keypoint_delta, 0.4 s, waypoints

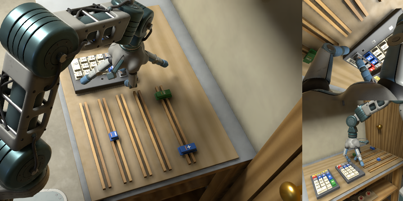R 3 804 655, -5 99 15, -33 -15 93, 30, tips 0 -25 158, 124 0 139, 0 25 157, -124 0 139. Camera 865, 8 82 57, 100 -10 0

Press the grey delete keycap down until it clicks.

R501507500501501493498501502i500500500m500501501r500500500
